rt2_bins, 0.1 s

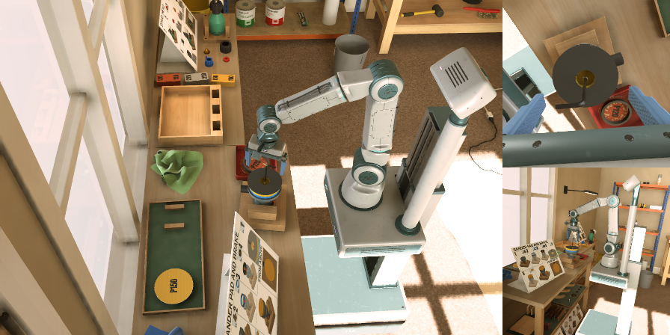R 425 4 251, 0 -1 -100, 92 -39 0, 110. Base. Camera 578 1077 1530, -6 -64 -77, -100 7 2

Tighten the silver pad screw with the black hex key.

0 128 128 128 128 128 128 0 128 128 128
